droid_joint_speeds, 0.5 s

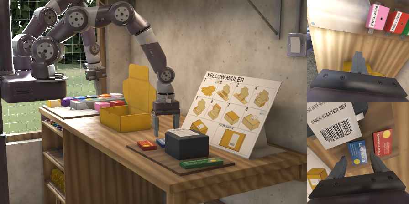R joints 28 45 26 80 0 28 -104, 447 -393 909, 1 0 -100, -97 24 -1, 69. L joints 7 38 -1 127 0 7 -97, 422 235 982, 15 2 -99, 99 0 15, 0. Torso joints 802. Base. Camera -375 -1799 1316, 47 86 -17, 88 -48 0

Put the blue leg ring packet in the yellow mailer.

[0.00, 0.15, 0.03, -0.10, 0.00, -0.08, 0.00, 0.27, 0.00, 0.00, 0.00, 0.00, 0.00, 0.00, 0.00, 1.00, 0.000, 0.000, 0.000, 0.000]
